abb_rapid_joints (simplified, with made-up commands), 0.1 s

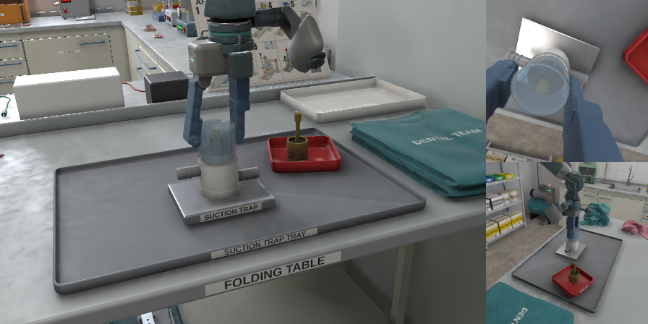R joints -9 54 72 0 53 -157, 706 103 120, 1 0 -100, -25 -97 0, 59. Torso joints 323. Base. Camera 142 516 379, 73 -55 -40, -62 -79 -3
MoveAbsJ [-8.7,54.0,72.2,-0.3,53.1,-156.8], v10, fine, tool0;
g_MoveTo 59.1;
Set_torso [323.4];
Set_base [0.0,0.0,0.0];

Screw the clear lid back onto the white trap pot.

MoveAbsJ [-9.3,52.9,74.9,0.1,51.8,-129.2], v150, fine, tool0;
g_MoveTo 49.7;
Set_base [-0.1,0.0,0.0];
